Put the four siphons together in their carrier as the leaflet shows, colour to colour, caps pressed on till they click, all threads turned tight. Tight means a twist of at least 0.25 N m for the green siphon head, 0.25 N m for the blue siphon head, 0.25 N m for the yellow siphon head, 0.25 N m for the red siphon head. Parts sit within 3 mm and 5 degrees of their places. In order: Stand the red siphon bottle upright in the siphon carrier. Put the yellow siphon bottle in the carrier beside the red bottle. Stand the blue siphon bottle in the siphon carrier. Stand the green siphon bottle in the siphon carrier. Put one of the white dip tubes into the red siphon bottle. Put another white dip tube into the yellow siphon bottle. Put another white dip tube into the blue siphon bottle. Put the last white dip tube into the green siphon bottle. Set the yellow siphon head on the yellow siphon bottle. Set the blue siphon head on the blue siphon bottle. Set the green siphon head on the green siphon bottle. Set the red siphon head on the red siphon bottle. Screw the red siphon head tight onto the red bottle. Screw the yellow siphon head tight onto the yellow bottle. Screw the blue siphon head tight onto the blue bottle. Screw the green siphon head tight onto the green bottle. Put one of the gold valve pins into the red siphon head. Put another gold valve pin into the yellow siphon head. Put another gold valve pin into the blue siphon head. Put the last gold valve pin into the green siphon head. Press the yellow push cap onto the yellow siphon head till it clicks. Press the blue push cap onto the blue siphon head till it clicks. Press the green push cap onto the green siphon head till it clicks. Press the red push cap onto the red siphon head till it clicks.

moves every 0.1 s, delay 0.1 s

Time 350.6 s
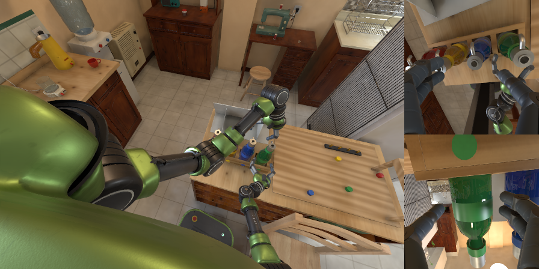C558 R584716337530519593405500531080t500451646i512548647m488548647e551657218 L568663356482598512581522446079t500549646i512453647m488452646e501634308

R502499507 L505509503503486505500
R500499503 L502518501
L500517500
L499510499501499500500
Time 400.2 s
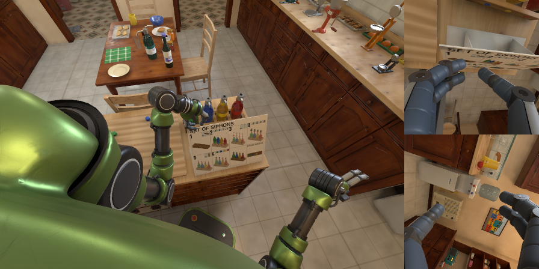C558 R648660293594524525512409541080t500451645i512547646m488548646e551657219 L488642352517598513594480529018t500518645i512483646m488483646e455656285

L427514502498487505500
L428517500498486505500
L428519499497486505500
L429522496497486504500
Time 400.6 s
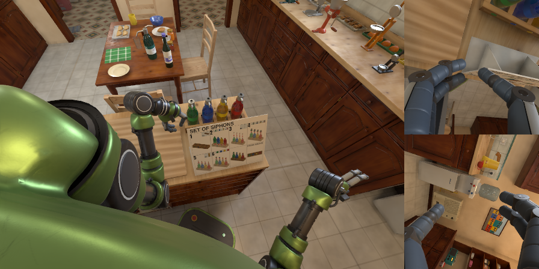C558 R648660293594524525512409541080t500451645i512547646m488548646e551657219 L465647353511599512589485543018t500518645i512483646m488483646e451657280

L430524495497486504500
L431526492497486504500
L432528490497486504500
L433530487496487504500
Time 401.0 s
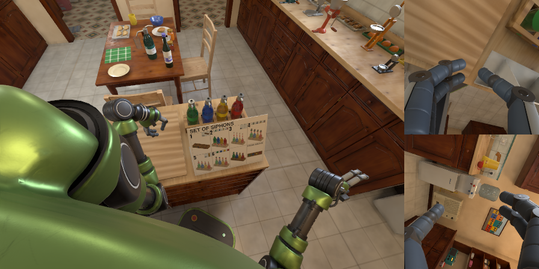C558 R648660293594524525512409541080t500451645i512547646m488548646e551657219 L442654352506599510582489557018t500518645i512483646m488483646e450657276

L435533484496487504500
L436535482496487504500
L438537479496488504500
L441539476496488504500
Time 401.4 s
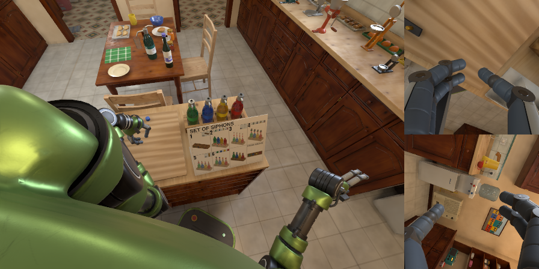C558 R648660293594524525512409541080t500451645i512547646m488548646e551657219 L421665347501600507573494568018t500518645i512483646m488483646e450657273

L443541474495489504500
L446544471495489503500
L449545469494490503500
L453547466494491503500
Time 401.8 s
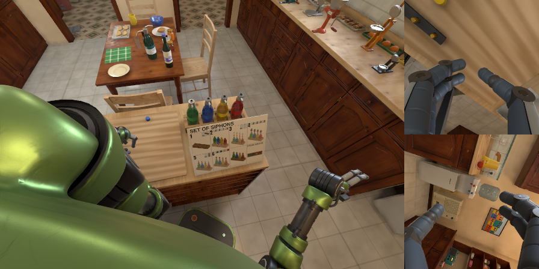C558 R648660293594524525512409541080t500451645i512547646m488548646e551657219 L403678339498600501564500577018t500518645i512483646m488483646e451657271

L457548465494492503500
L463548466494494503500
L469546468494495503500
L478541475495496503500
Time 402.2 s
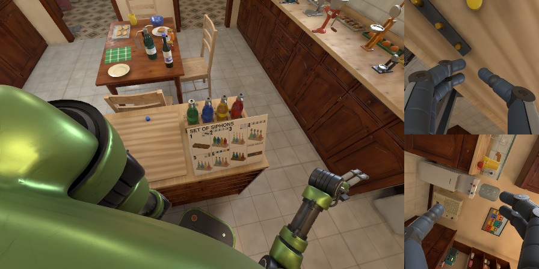C558 R648660293594524525512409541080t500451645i512547646m488548646e551657219 L390693328496600495557507582018t500518645i512483646m488483646e451657270

L486535482
L493523489
hold
hold
